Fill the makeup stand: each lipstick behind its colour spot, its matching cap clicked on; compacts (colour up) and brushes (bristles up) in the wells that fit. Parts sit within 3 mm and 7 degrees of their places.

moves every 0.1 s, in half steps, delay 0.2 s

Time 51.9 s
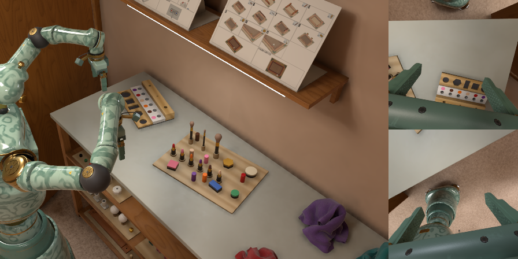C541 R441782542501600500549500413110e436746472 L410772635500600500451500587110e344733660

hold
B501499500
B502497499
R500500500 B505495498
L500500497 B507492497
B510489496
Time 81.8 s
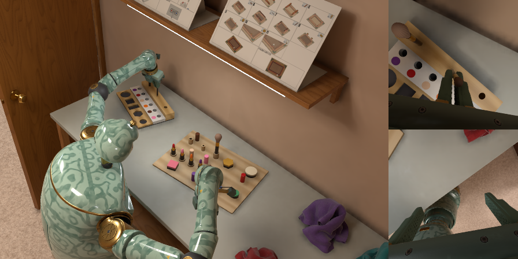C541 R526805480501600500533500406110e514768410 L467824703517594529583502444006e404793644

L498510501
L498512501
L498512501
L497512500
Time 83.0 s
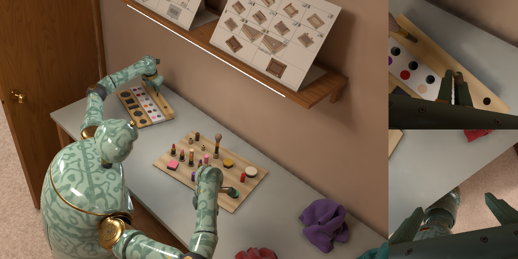C541 R526805479501600500533500406110e514768410 L467831703518594529583502444006e402794643

L498512501
L498512501
hold
hold
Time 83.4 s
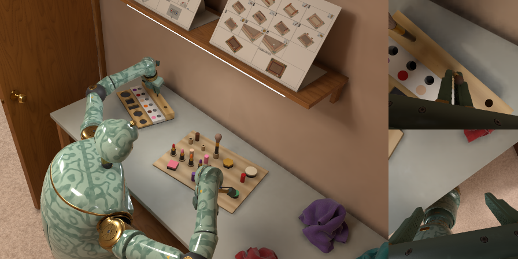C541 R526805479501600500533500406110e514768410 L467833703518594529583501444006e402795643

L498502501501500502514
hold
hold
hold
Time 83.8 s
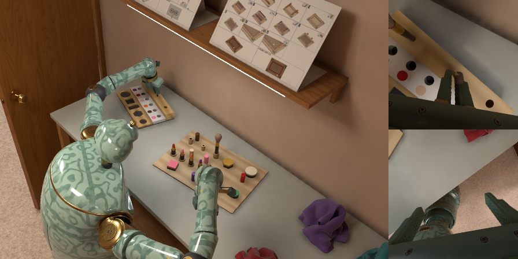C541 R526805480501600500533500406110e514769410 L467834703517594530583502444021e401795643

L500498497
hold
hold
hold
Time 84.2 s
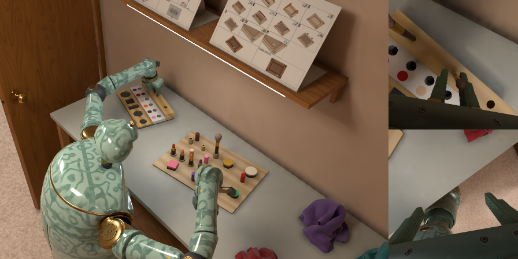C541 R526805480501600500533500406110e514768410 L467834703517594530583502444021e401795643

hold
hold
hold
hold
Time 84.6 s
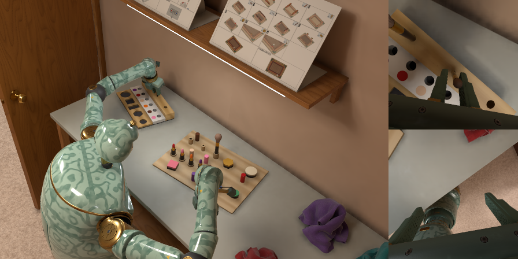C541 R526805480501600500533500406110e514768410 L467834703517594530583502444021e401795643

L500484500
L500466500
L500436500
L499412498
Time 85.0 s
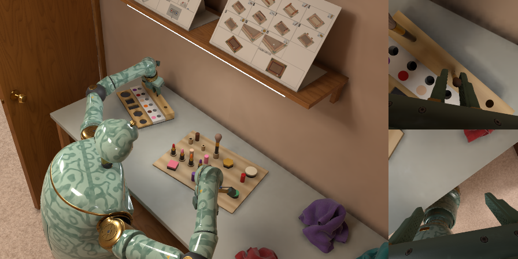C541 R526805480501600500533500406110e514768410 L467831703517594530583502444021e402794643

L500398497
L504404492
L514428478500502500500
L527450459500504500500
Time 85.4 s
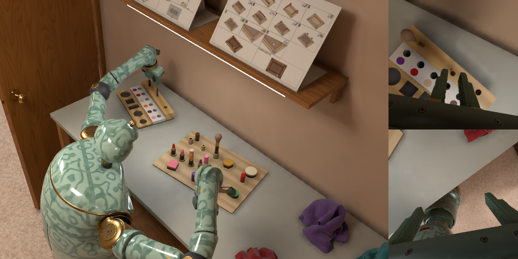C541 R526805479501600500533500406110e514768410 L467812703517594529583502444021e408791644

L545476436500506500500
L561490417500508500503
L569498407498510501500e517494500
L567500405498512501507e522490499
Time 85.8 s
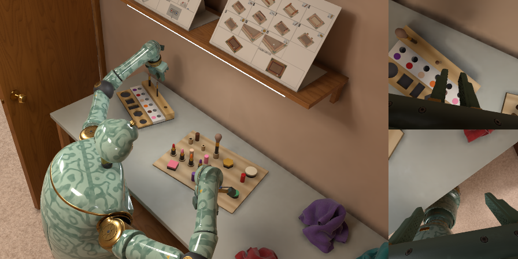C541 R526805480501600500533500406110e514768410 L477805691519594529581502441024e412789644

L566500404500514500500
L566500404499514498507
L569500404497514500500
L569500404497514500507
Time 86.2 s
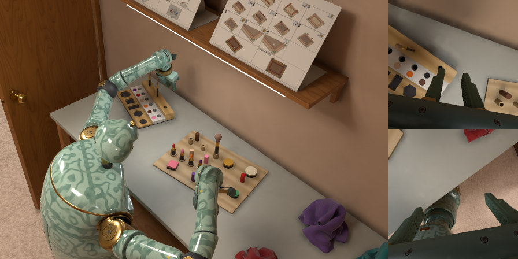C541 R526805480501600500533500406110e514769410 L491805671521594528575502434038e417788644

L569500404497514500500
L567500405500516500507
L567500405500516500500
L566498404499516498500
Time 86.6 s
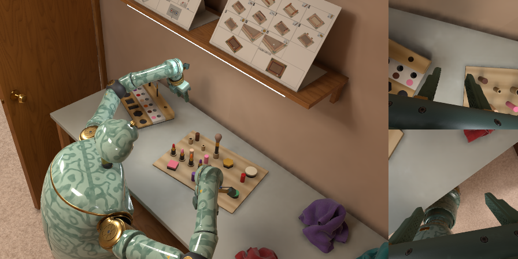C541 R526805480501600500533500406110e514769410 L506805652524594525568502426052e429786642

L566498404499516498500
L567498405499516498500
L567500405500516500500
L566500406500516500500
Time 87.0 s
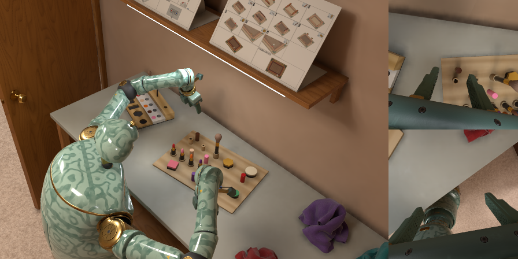C541 R526805480501600500533500406110e514769410 L521805632527594521559502419052e443784637

L566498406499516498500
L564498408499514498500
L556504421499512498500
L547510435499510498500
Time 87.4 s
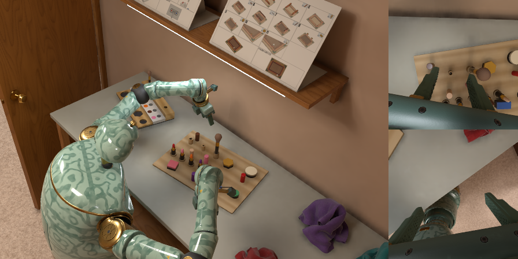C541 R526805479501600500533500406110e514769410 L537805611529594518549501413052e458782628

L529514457
L515514477500502500500
L506508491
L500502497
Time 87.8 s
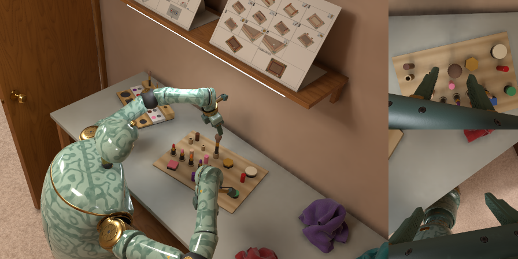C541 R526805479501600500533500406110e514769410 L543808603530594516546501411052e466783623

hold
hold
L498522501
L500550503
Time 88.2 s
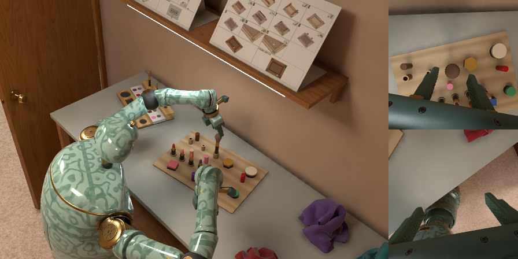C541 R526805479501600500533500406110e514769410 L543808603530594516546501411052e466783622

L500576503
L500584500499502498483
L499570498
L497552500
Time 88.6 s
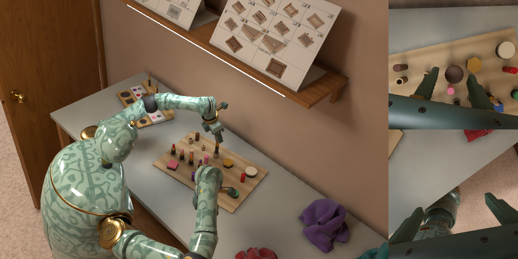C541 R526805480501600500533500406110e514769410 L543822603530594516545501411052e465792625

L497540500
L499534498
L500524500
L500512500
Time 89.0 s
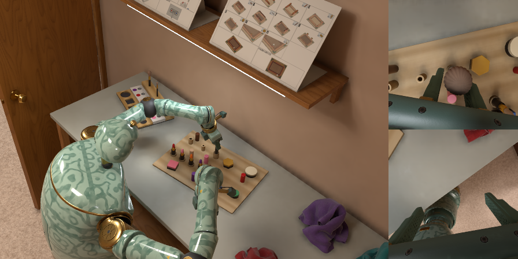C541 R526805479501600500533500406110e514769410 L543832603530594516545501411035e464798626

L498502501
hold
L499498498500500500466
L499498498
hold
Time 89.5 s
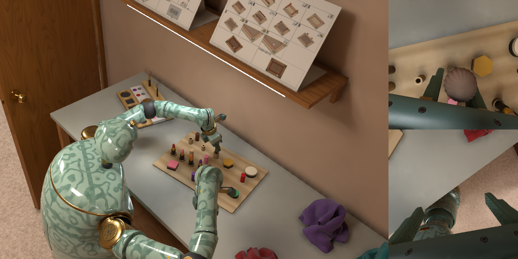C541 R526805479501600500533500406110e514769410 L543834603530594516545501411035e464799626

hold
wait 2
L500486500
L500470500
L497444500
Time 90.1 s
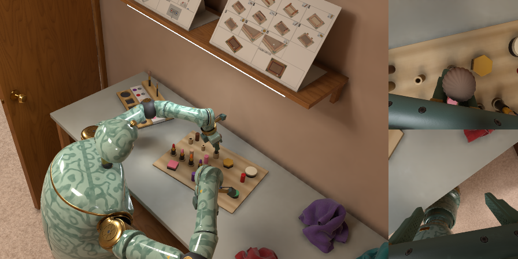C541 R526805479501600500533500406110e514769410 L543834603530594516545501411016e464798626

L496426501
L491424509500498500500
L484438519500496500500
L467460540501494502500
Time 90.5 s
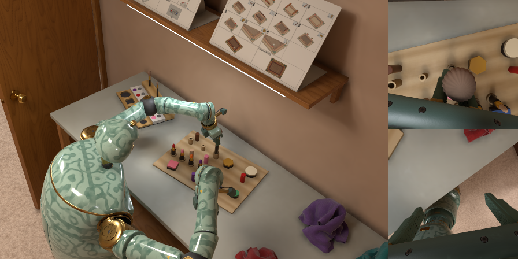C541 R526805479501600500533500406110e514769410 L542821603531594516545500411016e464790625

L451480562501492502500
L439496576500490500500
L433502585500488500500
L431502586498488501500
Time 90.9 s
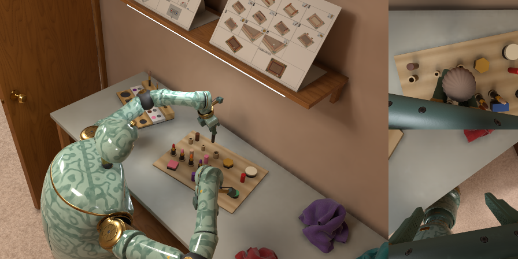C541 R526805479501600500533500406110e514769410 L535814613529594518549501413016e455788632

L431502586500488503500
L430502584501486502500
L431504586501486502500
L429504587500486500500
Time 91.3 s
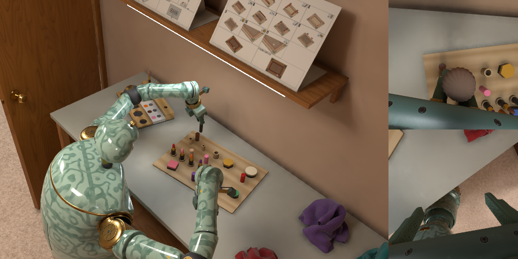C541 R526805479501600500533500406110e514769410 L520815630528594520556501417016e439790640

L431502586500486500500
L431502586500486500500
L431502586501486502500
L431502586501486502500
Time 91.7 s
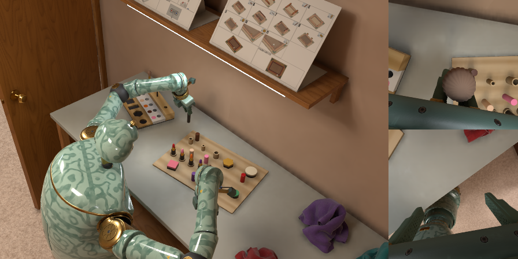C541 R526805480501600500533500406110e514769410 L506816648526594522565501424016e424792643

L431502586501486502500
L432502583500486500500
L435504581500488500500
L444508569500490500500
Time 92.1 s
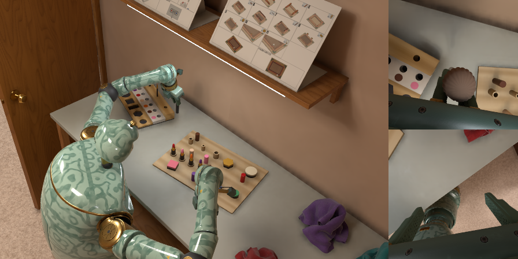C541 R526805480501600500533500406110e514769410 L491817666522594525572501430016e412793644

L455514554501492502500
L471518535
L486516518502498499500
L493510507
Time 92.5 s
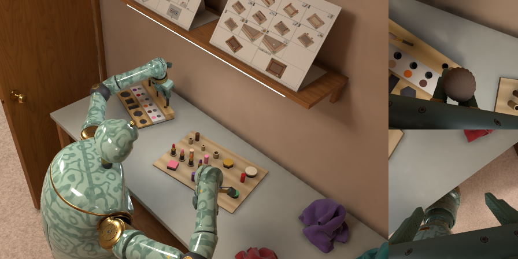C541 R526805480501600500533500406110e514769410 L480819679520594526576502435016e405794644

L497502502500498500500
hold
L500498497
hold
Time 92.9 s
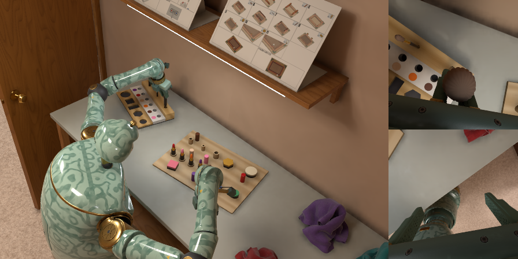C541 R526805480501600500533500406110e514769410 L479821681520594527577501436016e404794644

L500502500
L500506500
L500510500
L500510500
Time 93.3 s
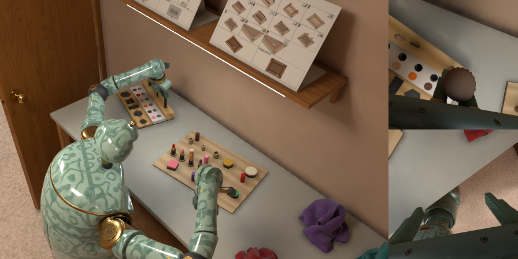C541 R526805479501600500533500406110e514769410 L479821681520594527577502436016e404794644

L500510500
L499510498
L499510498
L497510500
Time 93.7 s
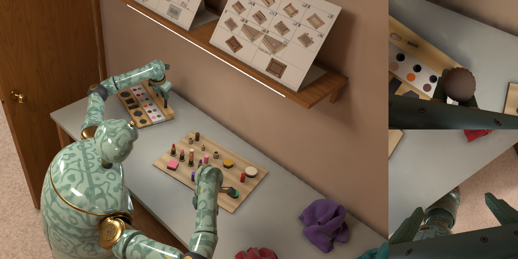C541 R526805480501600500533500406110e514769410 L479824681520594527577502436016e403794644

L498510501
L500512500
L500512500
L497510500
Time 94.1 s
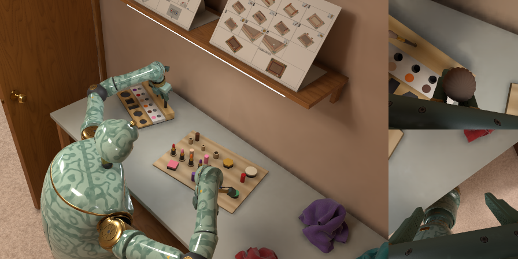C541 R526805479501600500533500406110e514769410 L479827681520594526577501436016e403795644

L497510500
L498510501
L500512500
L500512500
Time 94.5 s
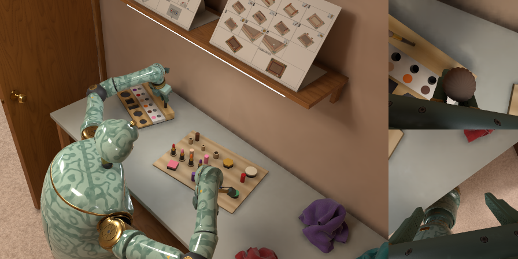C541 R526805479501600500533500406110e514769410 L479829680520594526577501436016e402795643

L499512498
L497510500
L498510501
L500510500
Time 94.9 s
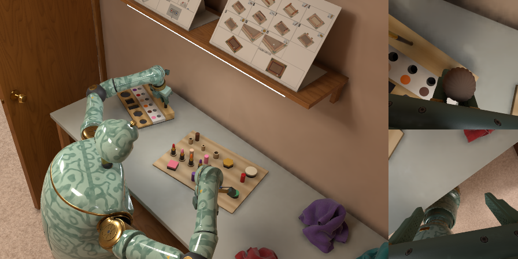C541 R526805480501600500533500406110e514769410 L479831680520594527577502436016e401795643

L500510500
L500506500
L498502501
hold
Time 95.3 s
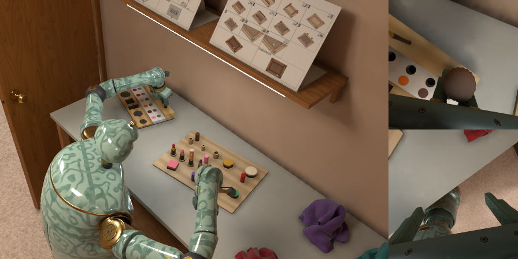C541 R526805479501600500533500406110e514769410 L479834680520594526577502436016e401795643

hold
L498500501500500500528
hold
hold
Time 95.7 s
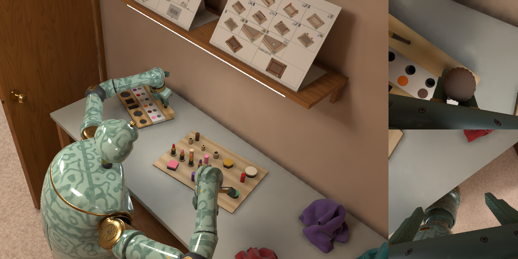C541 R526805479501600500533500406110e514769410 L479834681520594526577501436037e401795643

hold
hold
hold
hold
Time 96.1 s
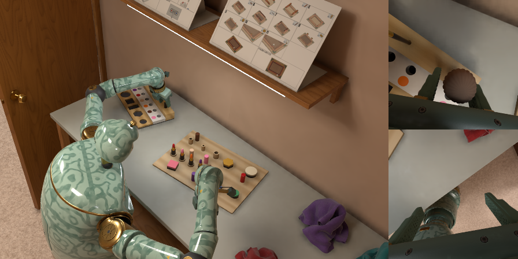C541 R526805479501600500533500406110e514769410 L479834681520594526577501436044e401795643

hold
hold
hold
hold
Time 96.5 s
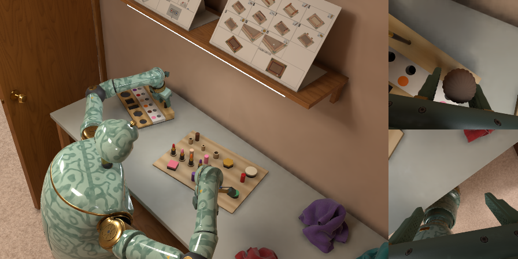C541 R526805480501600500533500406110e514769410 L479834681520594526577501436044e401795643

hold
hold
hold
hold
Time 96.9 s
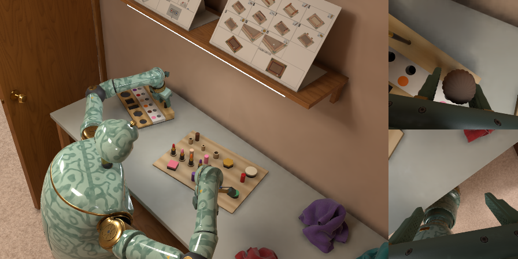C541 R526805480501600500533500406110e514769410 L479834681520594526577501436044e401795643

hold
hold
L499486498
L499468498
L499440498
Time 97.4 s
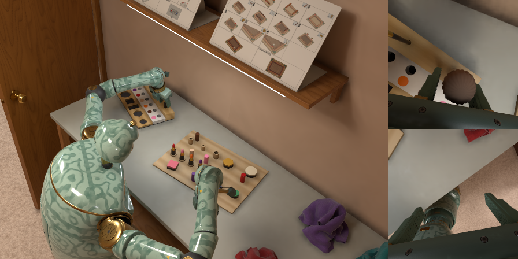C541 R526805480501600500533500406110e514769410 L479834681520594526577501436044e401795643

L500418500e520484503
L500402500e530478504
L500398497
L503416490
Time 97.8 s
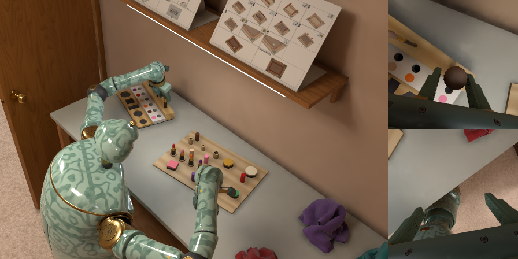C541 R526805480501600500533500406110e514768410 L479820681521594526577501436044e405792644

L509436481501502502500
L520466459503504500500
L530492435502506499500
L540510415502508499500
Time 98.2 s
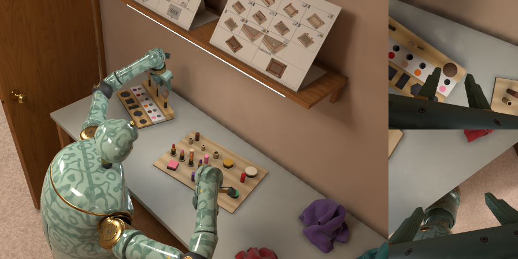C541 R526805480501600500533500406110e514769410 L481804678520594526576501435044e411789644

L543518405500510497500
L543522398500512497500
L542524397500514497497
L542524397500514500500
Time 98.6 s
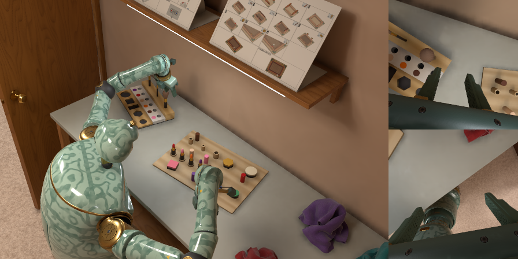C541 R526805479501600500533500406110e514769410 L489806660524593527572501431044e414790644

L540522398499514498500
L537522397500514497500
L535522394500516497500e543494494
L533522395500518497500
